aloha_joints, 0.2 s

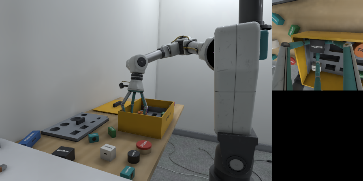R joints 116 59 -124 118 -79 61 -12, 422 -156 41, -2 23 -97, -45 -87 -20, 53, tips 0 -36 199, 30 18 199, -24 14 199. Torso joints 281. Base. Camera 79 539 343, 42 -89 -19, -90 -43 2
[2.028, 1.027, -2.166, 2.061, -1.371, 1.067, -0.204, 0.30, 0.000, -0.036, 0.199, 0.030, 0.018, 0.199, -0.024, 0.014, 0.199, 0.281, 0.000, 0.000, 0.000]

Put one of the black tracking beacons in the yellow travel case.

[2.028, 1.027, -2.166, 2.060, -1.370, 1.067, -0.205, 0.22, 0.000, -0.032, 0.199, 0.025, 0.014, 0.198, -0.019, 0.012, 0.198, 0.281, 0.000, 0.000, 0.000]
